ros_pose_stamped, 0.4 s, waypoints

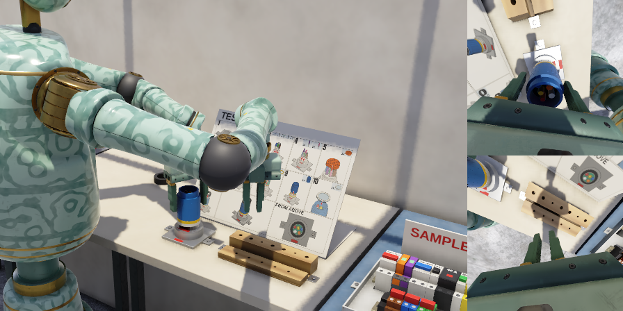R 416 -300 156, 0 0 -100, 90 -43 -1, 17. L 358 -102 95, 0 0 -100, -100 2 0, 73. Base. Camera -263 -1272 748, 50 78 -37, 84 -53 2
right_pose: {position: {x: 0.4163, y: -0.2997, z: 0.1565}, orientation: {x: -0.846, y: -0.533, z: 0.001, w: 0.003}}
right_gripper: {position: 0.0168}
left_pose: {position: {x: 0.3575, y: -0.1020, z: 0.0953}, orientation: {x: -0.701, y: 0.713, z: 0.000, w: 0.001}}
left_gripper: {position: 0.0732}
base: {forward: 0.0000, left: 0.0000, turn_left: 0.000}

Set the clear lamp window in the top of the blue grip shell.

right_pose: {position: {x: 0.4165, y: -0.2998, z: 0.1561}, orientation: {x: -0.846, y: -0.533, z: 0.001, w: 0.003}}
left_pose: {position: {x: 0.3577, y: -0.1001, z: 0.1478}, orientation: {x: -0.704, y: 0.710, z: 0.000, w: 0.001}}
base: {forward: 0.0000, left: -0.0001, turn_left: 0.000}
